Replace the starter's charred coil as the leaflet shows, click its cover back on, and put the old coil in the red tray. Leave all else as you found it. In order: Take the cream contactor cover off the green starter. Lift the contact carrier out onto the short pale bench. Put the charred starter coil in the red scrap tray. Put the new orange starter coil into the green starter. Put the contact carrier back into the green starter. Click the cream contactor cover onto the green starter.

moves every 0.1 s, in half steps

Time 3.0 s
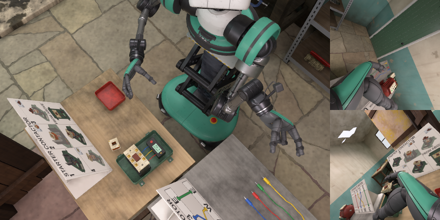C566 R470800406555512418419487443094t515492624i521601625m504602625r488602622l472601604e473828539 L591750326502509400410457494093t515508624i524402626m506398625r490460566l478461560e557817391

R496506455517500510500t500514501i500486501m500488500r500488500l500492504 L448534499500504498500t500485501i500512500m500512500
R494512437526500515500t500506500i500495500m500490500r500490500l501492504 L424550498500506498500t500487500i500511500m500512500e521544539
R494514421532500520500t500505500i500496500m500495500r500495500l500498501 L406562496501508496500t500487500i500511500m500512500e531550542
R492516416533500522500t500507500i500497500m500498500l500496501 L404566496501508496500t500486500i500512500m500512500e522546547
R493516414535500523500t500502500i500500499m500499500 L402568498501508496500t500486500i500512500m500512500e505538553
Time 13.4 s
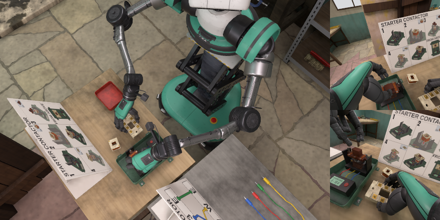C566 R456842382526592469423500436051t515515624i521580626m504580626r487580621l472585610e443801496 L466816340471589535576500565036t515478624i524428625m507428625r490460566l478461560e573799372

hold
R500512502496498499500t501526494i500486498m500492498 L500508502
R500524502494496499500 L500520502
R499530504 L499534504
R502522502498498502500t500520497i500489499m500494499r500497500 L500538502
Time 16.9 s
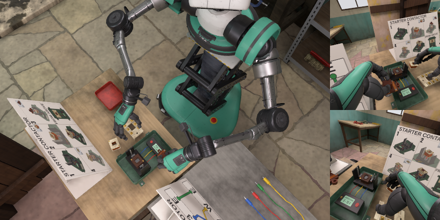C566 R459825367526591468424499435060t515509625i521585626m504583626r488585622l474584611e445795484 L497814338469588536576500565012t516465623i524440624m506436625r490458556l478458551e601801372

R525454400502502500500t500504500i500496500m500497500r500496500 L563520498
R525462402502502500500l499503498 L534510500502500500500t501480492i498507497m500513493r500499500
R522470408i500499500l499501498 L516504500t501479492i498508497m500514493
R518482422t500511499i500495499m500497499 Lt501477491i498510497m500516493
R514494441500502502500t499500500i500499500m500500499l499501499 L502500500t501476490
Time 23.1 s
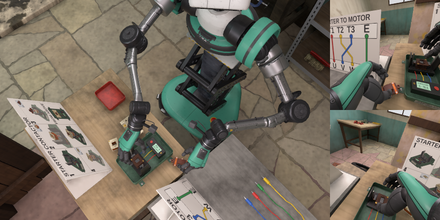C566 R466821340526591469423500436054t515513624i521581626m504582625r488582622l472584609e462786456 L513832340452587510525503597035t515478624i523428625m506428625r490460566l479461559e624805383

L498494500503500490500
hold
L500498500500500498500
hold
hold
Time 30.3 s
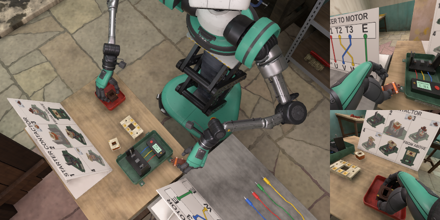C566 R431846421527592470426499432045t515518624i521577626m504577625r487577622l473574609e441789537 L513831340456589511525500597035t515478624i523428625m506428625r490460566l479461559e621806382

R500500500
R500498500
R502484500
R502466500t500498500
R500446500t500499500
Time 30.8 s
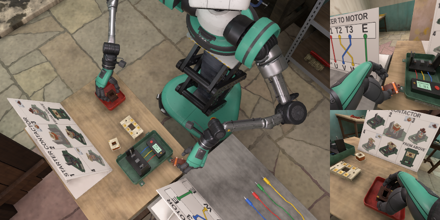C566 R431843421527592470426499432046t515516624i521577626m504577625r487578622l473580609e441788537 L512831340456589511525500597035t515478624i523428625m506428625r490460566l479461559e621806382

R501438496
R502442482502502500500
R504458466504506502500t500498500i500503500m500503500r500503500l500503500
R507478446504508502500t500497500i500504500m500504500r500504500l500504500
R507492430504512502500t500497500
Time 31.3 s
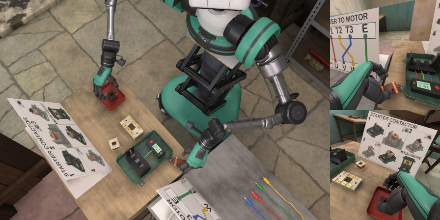C566 R432831415525592471424500435050t515514624i521579626m504579625r487580622l473582609e439788531 L513831340456589511525500597035t515478624i523428625m506428625r490460566l479461559e621806382

R510500408504514502500
R512500393505518505500
R515502385505520505500
R515502383505520505500
R513502383505520505500
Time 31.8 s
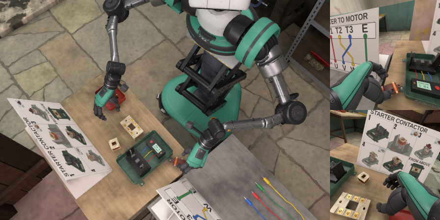C566 R434832389519594472415501447053t515513624i521581626m504581625r487581622l473583609e440795501 L512831340456589511525500597035t515478624i523428625m506428625r490460566l479461559e621806382

R513500385505520507500
R511500395505518507500
R510502408505516505500
R507504432503512504500
R506510454501510504500
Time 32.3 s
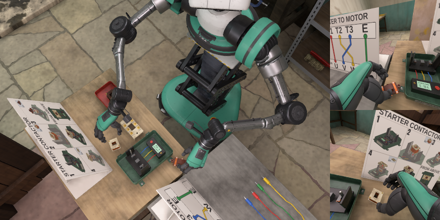C566 R437832364512596475409501459054t515513624i521581626m504581625r487581622l473583609e450793473 L513831339456589511525500597035t515478624i523428625m506428625r490460566l479461559e621806382

R501516476
R500520488
R498516498
R500508500
R500502500
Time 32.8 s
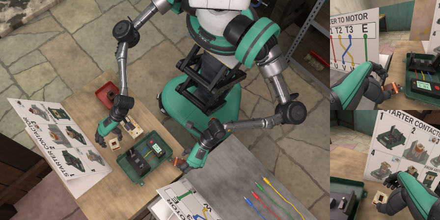C566 R437836361511596475408500462054t515513624i521581626m504581625r487581622l473583609e453794469 L512831340456589511525500597035t515478624i523428625m506428625r490460566l479461559e621806382

hold
hold
hold
R504512502
R508524503
R508540501
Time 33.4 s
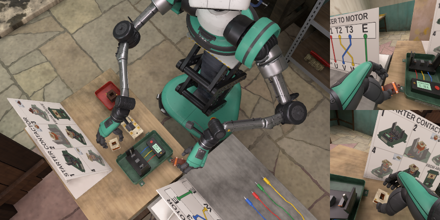C566 R438839361510596475408500462054t515513624i521581626m504581625r487581622l473583609e453795469 L513831340456589511525500597035t515478624i523428625m506428625r490460566l479461559e621806382

R504544501
R502540500
R502528500
R500514500
hold
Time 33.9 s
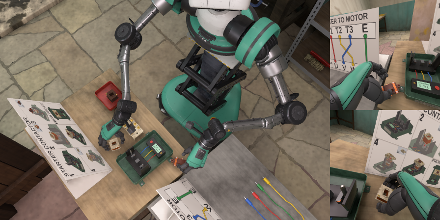C566 R438847361510596475408500462054t515513624i521581626m504581625r487581622l473583609e455798469 L513831340456589511525500597035t515478624i523428625m506428625r490460566l479461559e621806382

hold
Rt500504500i500497500m500497500r500497500l500497500
Rt500509500i500492500m500491500r500492500l500491500
Rt500512500i500488500m500488500r500488500l500489500
Rt501513498i500494499m500497499r500494500l500495500
Rt503529492i500486497m501493498r500496500l500496500
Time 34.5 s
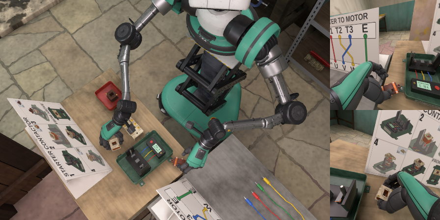C566 R438847361510596475408500462037t515522624i521573626m504573625r487573622l473574609e455798469 L513831340456589511525500597035t515478624i523428625m506428625r490460566l479461559e621806382

Rt505544481i500479493m501490496r501494498
R502496500t504543480i500475492m501487496r501492498
R502482500t504543480i499473491m500485495l500497500
R502464500t502539483i499474492m500485496r500493498
R505434495500498500500t501536486i499478494m500487496r500494499
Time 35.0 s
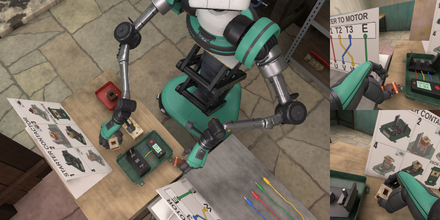C566 R438843361510596475408500462034t517525624i520573625m503573625r487572621l473570609e454796469 L512831340456589511525500597035t515478624i523428625m506428625r490460566l479461559e621806382

R515410490500496500500t500531489i500481495m501489497
R529396477500490500500t499525492i500485497m501492498r501496499
R540400471500486500500t498519495i501488498m501494499r501497499e504444472
R547404466500486500500t497515496i501490498m500495499e510442467
R549410464500486500500t497514496r500498500
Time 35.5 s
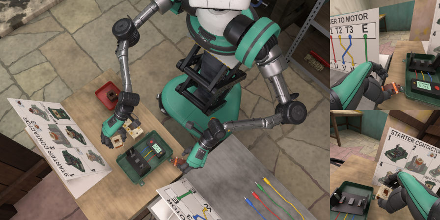C566 R447818354513596475412500453035t515523624i521573625m504573625r488572622l473570609e454785464 L513831340456589511525500597035t515478624i523428625m506428625r490460566l479461559e621806382

R558434457500482500500
R567462448500478500500t500520495i499489498m500493498r500497499
R569498448500476500500t501527492i499486497m501491498r500495499
R565524452500478500500t502530490i499484496m501491497
R547544466500486500500
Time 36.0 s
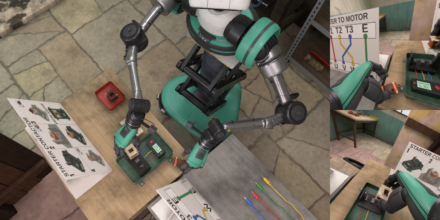C566 R463815342517596479422500438035t514523624i521572625m504572625r487572622l473570609e463779454 L513831340456589511525500597035t515478624i523428625m506428625r490460566l479461559e621806382

R531554480498492500500r501495499
R511560493t502528491e506516499
R504560499e502514502
R500546500t502527492i500485497e502510500
R500534502t501526492i500486497m500492498e500508500
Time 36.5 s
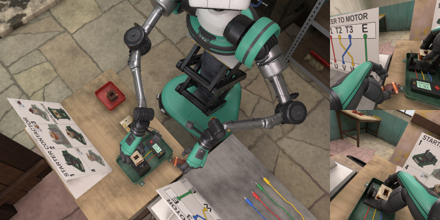C566 R466828340518596479423500436034t515523624i521572625m504572625r488572622l473570609e467783452 L512831340456589511525500597035t515478624i523428625m506428625r490460566l479461559e621806382

R500516502500500500500t501525493i500487497r500496499e498498500
R500506502t501524493m500493498e498494500
Rt501523494i500488497e498494498
Rt501522494
hold
hold
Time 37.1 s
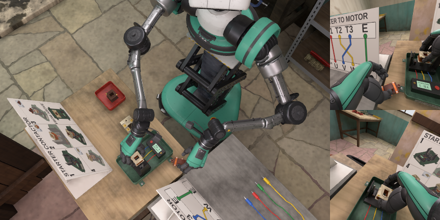C566 R466831340518596479423500436035t515523624i521572625m504572625r487572622l473570609e466783452 L513831340456589511525500597035t515478624i523428625m506428625r490460566l479461559e621806382

Rt501524493
R500502500500498500500t501526492i499487497
R500506500500496500500i499486497m500492498
R500510500502494500500t501527492
R500514500
R500516500e502498498
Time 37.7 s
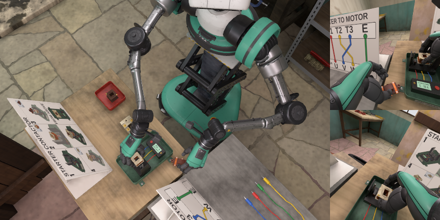C566 R466833340518596480425501434035t515523624i520573625m504572625r487572622l473570609e467783452 L513831340456589511525500597035t515478624i523428625m506428625r490460566l479461559e621806382

R500518500e500496500
R500514500t501525493e500496500
hold
hold
hold
R500506502t500524493i500487497m500493498 L500510502
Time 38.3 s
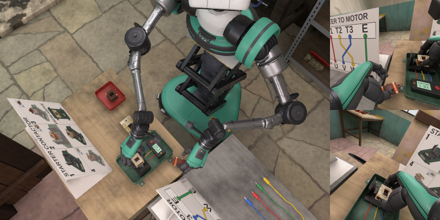C566 R466836340518596480425501434035t515523624i520572625m504572625r487572622l473570609e467783452 L513831340456589511525500597035t515478624i523428625m506428625r490460566l479461559e621806382

R500516502 L500520502
R500522500 L500534502
R500520500t500518496i500490498m500495499r500497499 L500538502
Rt500506499i500497500m500498500r500499500 L502534502
R500504502t500499500i500501500m500501500r500501500l500501500 L502524500e504498502
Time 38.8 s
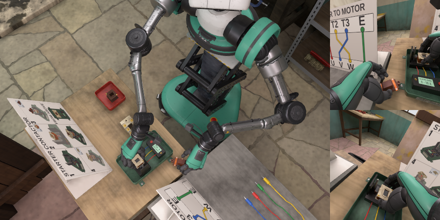C566 R466840340518596480425500434036t515522624i521573625m503572625r487572621l473570609e468784452 L513839340456589512525500597035t515478624i523428625m506428625r490460566l479461559e622808383

Rt500499500i500502500m500501500r500502500l500502500 L500512500e504496501
R500504502500500500500t500499500i500502500m500502500r500502500l500503500
Rt500498500i500502500m500503500r500503500l500503500
Rt500494500i500505500m500506500r500505500l500507500 Lt500498501i500502501m500503500
Rt500492500i500506500m500506500r500506500l500509500 Lt500493501i500507501m500509500
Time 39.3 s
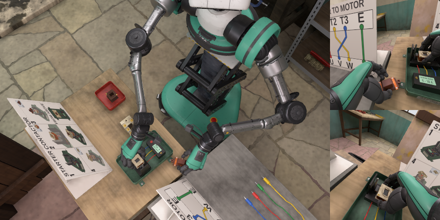C566 R466840340518596480425500434043t515519624i521576626m503577626r487576622l473574609e468785452 L513840340456589512525500597035t515478624i523428625m506428625r490460566l479461559e622808383

Rt500494500i500504500l500508500 Lt500491500i500509500
Rm501501500l500505500 Lt501486497i500507498m500507498r500500499l500500499
Lt500498500i500503500m500502500r500500501l501500500
Lt500495498i500504499m500504499r499500500
Lt502478492i498513496m499512495r500500498l500500499
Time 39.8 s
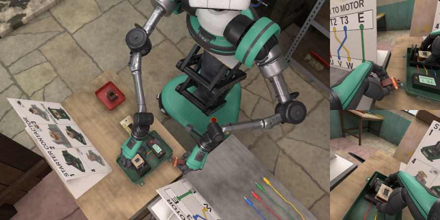C566 R465840340518596480425500434053t515513624i521580626m504580626r487580622l473582609e468785452 L512840340456589511525500597018t515470624i524437625m506436625r490460566l479461559e622808383

Lt505461480i497521491m499520490r500500497l500500497
R500496500 Lt505461479i497521491m499520489
R500482500 Lt505463481i497520492m499519491r500500497l501499497
R500462500 Lt505465483i497519493m498518491r500500497
R500432500 Lt504469486i497517494m497517493l501499498
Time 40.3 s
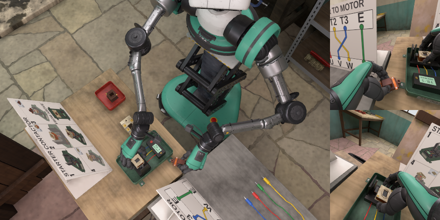C566 R466838340518596480425500434053t515513624i521580626m504580626r487580622l473583609e467783452 L512840340456589511525500597014t515467623i524439625m508438625r490460562l479460556e622808383

R500410502 L500496500t503473489i498514495m497514494r500500497l500500498
R498410514 L500482500t503478492i497511496m497512495l500500498
R494428531498500498500t500498500i500502500m500502500r500503500l499503500 L500460500t503483494i498509497m498510496r500499497l500500498
R487460557497502496500t500492500i500508500m500508500r500508500l499508500 L494428501t503486496i499508498m500508497l500499498
R482490580495502493500t500492500i500509500m500509500r500509500l500508499 L484406500500504500500t502487496i499507498m500507497r500499498
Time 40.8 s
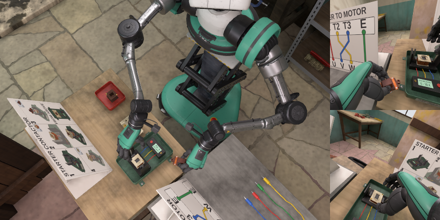C566 R465818346519596478425500434057t515511625i521583626m504583626r487583622l472586609e458775458 L512833340456589511525500597015t516468624i524438625m506438625r490459558l479460552e621806382

R479516600493500493500l500505499 L460406499500514500500r500499498
R478528612493500491500t500497500 L434422498500528500500m499506497l500499499
R477538614493500491500 L409442499502536500500t501484495i499508497m499507497r499499499
R478548610495500491500 L396454497502540500500t502482494i499509497m499508497r499498499
R482556594495500491500 L387466498500542502500t502480493i499510496m500509496
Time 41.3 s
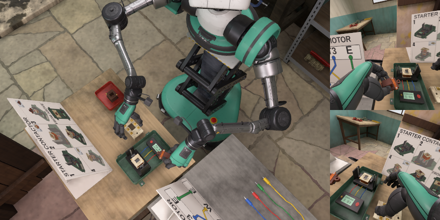C566 R460824369523593471424499435070t515504625i521589626m504589626r487590622l472591608e441781484 L498816340459589520544499590015t515469624i523438625m506438625r490458556l478458551e602806374

R484562575495500493500 L389474498498540502500t502478492i499511496m500511495
R492556545 L395482499500538502500
R497546520500500498500 L404488498500534502500
R501526504 L422502498500528502500
R500514500 L444514497498522502500m499511496
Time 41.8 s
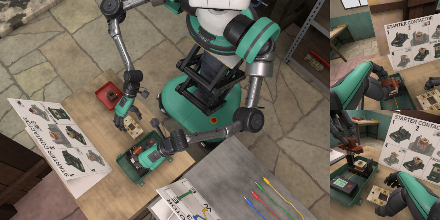C566 R457837382526591469424500435071t515504625i521589626m504589626r487590622l472591608e438786495 L470811340469589534573499569015t515468624i524439625m507439625r490457556l478458551e575801372

L470524498
L488528500
L498522500t503479493i498510497m499510496
L500510500t503480494
Lt503481494i498509497m499509496
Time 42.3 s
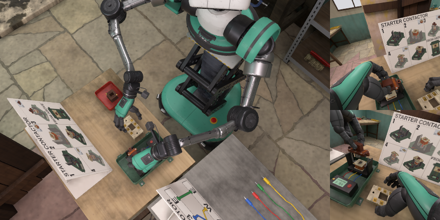C566 R457837382526591469424500435071t515504625i521589626m504589626r487590622l472591608e438787495 L466816340470589534576500565015t516468624i524439625m506439625r490457556l478458551e572801374

Lt502482494
Lt502484495m500508497
Lt501485496i499508498m500507497
Lt501486496
R500504502 L500502500i499507498
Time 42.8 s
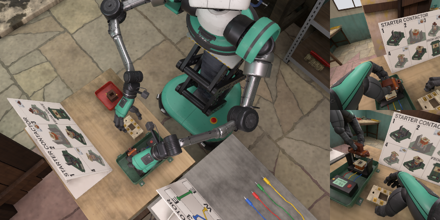C566 R457837382526591469424500435071t515504625i521589626m504589626r487590622l472591608e438787495 L466816340470589534576500565015t516469624i524439625m507439625r490457556l478458551e572802374

R496514501 L502506502500502500500t501487496m499506497
R494528501 L502510502t501489497i499506498m499505498
R496538499 L502512502i499505498
R500540500 L500512500t501490497
R502530500 L500514500t501489497
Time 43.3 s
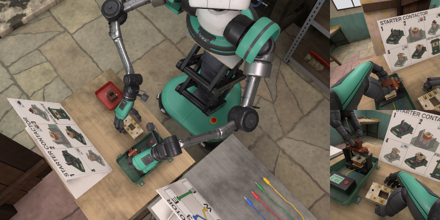C566 R456845382527591469424500435071t515504625i521589626m504589626r487590622l472591608e439790495 L466819340470589535576500564016t515469624i524438625m506438625r490457556l478458551e572803374

R502518502 L500510500t501488496i499506498
R500508502 L502506502t502485495i499507498m500507497
R500504500 Lt502484495i499508498
R500500500 L500500500t502483494i499509497m500508496
Lt502482494m500509496
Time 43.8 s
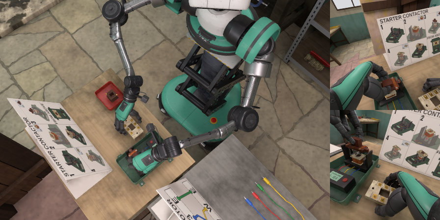C566 R456847382526591469424500435071t515504625i521589626m504589626r487590622l472591608e439791495 L466821340471589535577500564015t516469624i524439625m506438625r490457556l478458551e572803374

Lt502483494
Lt502482494
Rt500502500i500498500m500497500r500497500l500494501 L502500500
Rt500508500i500493500m500492500r500491500l500492501 L502508500
Rt500512500i500489500m500488500r500488500 L502516500
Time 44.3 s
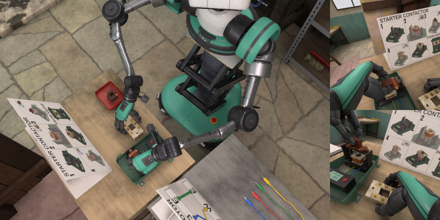C566 R456847382526591469424500435062t515508625i521585626m504584626r487585622l473585609e439791495 L466822340470589535577500564015t516469624i524439625m507439625r490457556l478458551e573804374

Rt500511500i500489500m500493500r500494500l500495500 L500522502
Rt500503500i500496500m500495500r500495500l500495500 L500522502t501486496i499507498m499506498
Rt500507499i500497499m500497499r500495500l500494500 L500514500t500495499i500502499m500502499
Rt502528495i500487498m500492498 Lt500501500i500499500m500499500
Rt504546485i500477495m500488496r501495499 L502504500t500501500i500499500
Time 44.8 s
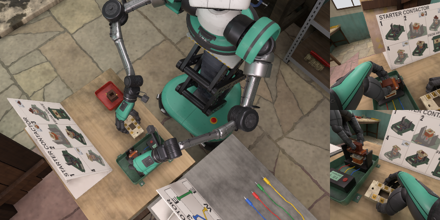C566 R456847382526591469424500435051t516513624i521579625m504579625r487579622l473578609e439791495 L466825340470589535577501564018t516470624i524437625m507437625r490457556l478458551e573805375

Rt504549482i500475494m500486496r501494499l500497500 Lt500502500i500498500m500498500
Rt503547483i499474494m500485496 Lt500502500i500498500m500498500
Rt501541487i499476495m500486497 Lt500506500i500494500m500494500r500501501l500501501
R500498500t499535490i500480496m501488497r500496500 Lt499506500i500493500m500493500r500501502
Rt498527494i500484498m501490499r500497500 Lr500502506l501502505
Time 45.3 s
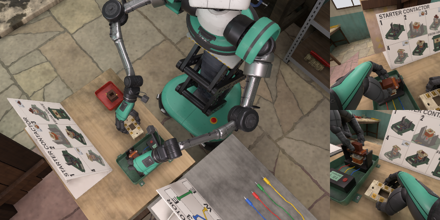C566 R456847382526591469424500435050t517514625i521579625m504579625r487578622l472577609e439791495 L466826340471589535577500564031t515476624i524431625m507431625r490458557l478459552e573805375

Rt497519497i500488499m501493499r500498500l501499500 Lr500501504l501501503
Rt496514498i500491499m500494499 Lt500501500r501503504l501501506
Rt496511498i500493499m500495499r500499500 Li499499500r500501505
Rt497509499i500495500m500497500l501500500 L500498500l500501504
Rt499514498m500496499 L500486500l500500502
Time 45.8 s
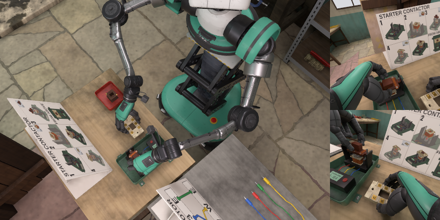C566 R456847382526591469424500435052t514511624i521578625m504578626r487578622l473577609e439791495 L466826340471589535576500564034t515477624i523429625m507429625r490460565l478461559e573805375

Rt500522497i500491499m500494499r500498500 L500472500
Rt501531494i500486498m500492498r500497499l500499500 L502454500r500500501
R500498500l499499500 L508448501
R500484500m501491498 L524454499
R500464498t501528494 L543468497504500502500t500503500i500498500m499497500e538494489
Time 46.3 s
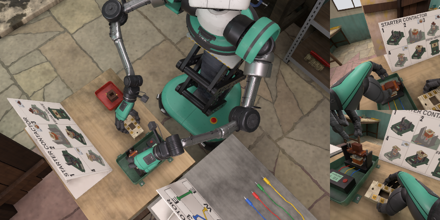C566 R456845382526591469424500435051t514513624i521578626m504578626r487578621l472578609e439790495 L469815340470589534576501565034t515477624i523428625m507429625r490460566l478461560e574802374

R503434490t501527495l500498500 L563480496505500505500t500508500i500492500m499491500
R507410479t501526495i500487498m500492498r501498500 L577488496507500505500t500508500
R509398461t501525495i500488498 L593494496509500507500m500495500
R511402445t500523496i500489498 L601492495509500507500
R515406433t500522496m500493498r500498500 L604492493509500507500
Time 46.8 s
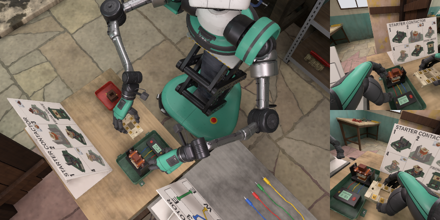C566 R458824373527591469424500435051t515513624i521578625m504578625r488579621l472577609e439782488 L490812339465585540576501565050t515485624i523421625m506421625r490460566l478461560e593805373

R517412428m500493499 L596490494509500505500
R521432416500502502500 L573494497507502505500
R522458406t501524496m501493499 L547496498506502503500
R523490400 L522498499
R520516406 L508500497
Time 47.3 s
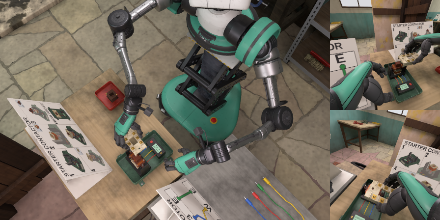C566 R463812351526592470423501436051t515513624i521578625m504578626r487579622l472577609e449776468 L504811338463582544576500565050t515486624i523421625m506421625r490460566l478461560e607805375

R516532425 L502500500
R511532447t500525495i500488498m500492498r500497500
R506532470
R503530488
R500522498
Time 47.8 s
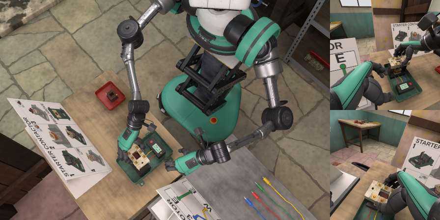C566 R466820341526592469423500436051t515513624i521578625m504578626r487578622l472577609e459778457 L504811338463582544576500565050t515486624i523421625m506421625r490460566l478461560e607805375

R498510500
hold
hold
hold
R498500500498498500500
R496502498498496500500
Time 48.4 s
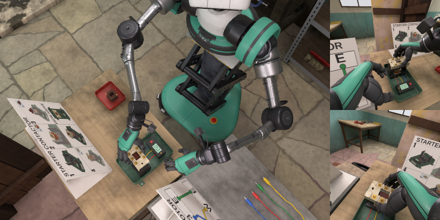C566 R465821341526591469424500435051t515513624i521578625m504578626r487578622l472577609e460779457 L504811338463582544576500565050t515486624i523421625m506421625r490460566l478461560e607805375

R496506499498496502500
R498510500500496502500
R498512500500498500500
R500514500t500524496
R502516500
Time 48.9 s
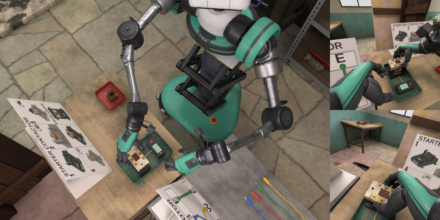C566 R465824340527591469425499434051t515513624i521578625m504578625r487578622l472577609e460780457 L504811338463582544576500565050t515486624i523421625m506421625r490460566l478461560e607805375

R502516502
hold
hold
R500498500
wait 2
R500506500t501536491i499482497m500490498r501496499l501498500
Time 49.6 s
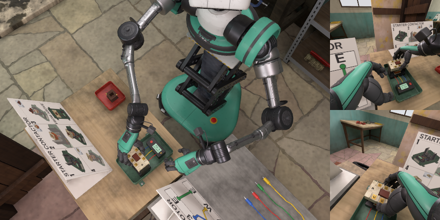C566 R465826340527591469425499434051t515513624i521578625m504578625r487578622l472577609e460781457 L504811338463582544576500565050t515486624i523421625m506421625r490460566l478461560e607805375

R500514500t503545486i499477495m500487497r501494499l501497500
R500520502
R500524502m501487497r500495499
R500532500t502543487
R500536500t501540488i500479496m501488497l500498500
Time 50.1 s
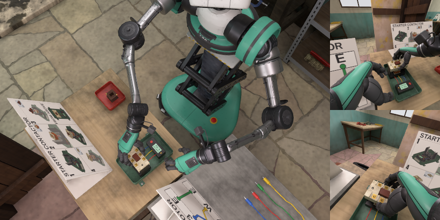C566 R465828340526591468425498433050t516513624i521578625m505578625r488577621l473577609e460782457 L504811339463582544576500565050t515486624i523421625m506421625r490460566l478461560e607805375

R500536500t502536490i500481496m500489497r500496500l499498500
Rt501533492i500482497m500489498
R500522500t501532493i499483497m499490498r500497500
R500512500t500531493i499484497l500498500
R500502500
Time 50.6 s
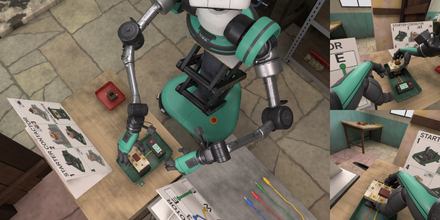C566 R465828340526591468425498433050t517513624i521578625m504577625r487577621l473576609e460782457 L504811338463582544576500565050t515486624i523421625m506421625r490460566l478461560e607805375

R500496500t500531494i499485498m500491499
R500494500l500498500
R500494500t501531493m500491498
R500494500
Rt502530494
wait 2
R500498500t501516498i500492499m500495499r500498500l500499500
R502500500t500501500i500501500m500500501r500501500l500501500
Rt500499500m500501500
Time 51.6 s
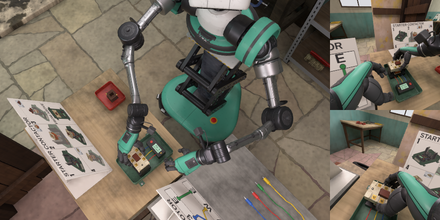C566 R465827340527591468425499434053t515511625i521578625m504578626r487578622l472577609e460782457 L504811338463582544576500565050t515486624i523421625m506421625r490460566l478461560e607805375

Rt500499500i500502500m500502500r500502500l500502500
Rt500499500i500502500m500502499r500503500l500503500
Rt500498500i500503500m500503500r500503500l500503500
Rt500494500i500508500m500508500r500508500l500512500
R500498502t500493500i500509500m500509500r500509500l500511500
R500484502t500496500l501507500
